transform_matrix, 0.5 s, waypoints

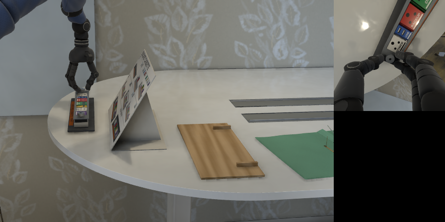R 593 354 1126, -2 -1 -100, -99 -12 2, 27, tips 0 -25 177, 15 24 178, -15 24 178. Base. Camera 26 -1664 1728, 41 85 -32, 90 -43 2
matrix: 0.119 -0.993 -0.018 0.593 -0.993 -0.119 -0.012 0.354 0.009 0.020 -1.000 1.126; gripper: 0.027; thumb: 0.000 -0.025 0.177; index: 0.015 0.024 0.178; middle: -0.015 0.024 0.178
base: 0.000 0.000 0.000

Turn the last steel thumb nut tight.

matrix: 0.826 -0.564 -0.011 0.592 -0.564 -0.826 -0.015 0.355 -0.001 0.019 -1.000 1.127; gripper: 0.026
